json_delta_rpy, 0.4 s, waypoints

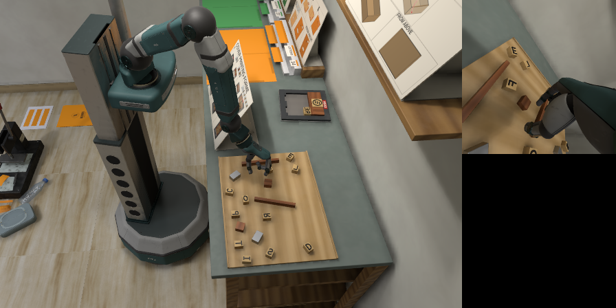R 534 -187 84, 1 -30 -95, 100 1 1, 26, tips 15 18 124, 15 76 126, 7 43 74. Base. Camera 556 -1000 1172, -10 63 -77, 99 16 0

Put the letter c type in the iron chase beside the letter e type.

{"arm": {"position": {"x": -87.3, "y": -50.3, "z": -20.7}, "rotation": {"roll": -5.3, "pitch": 0.3, "yaw": -3.5}, "grip": 0.28, "thumb": {"thumb_x": 0.1, "thumb_y": 0.3, "thumb_z": 0.0}, "middle": {"middle_x": 0.0, "middle_y": 0.0, "middle_z": 0.1}}, "base": {"forward": -0.1, "left": 0.0, "turn_left": 0.0}}
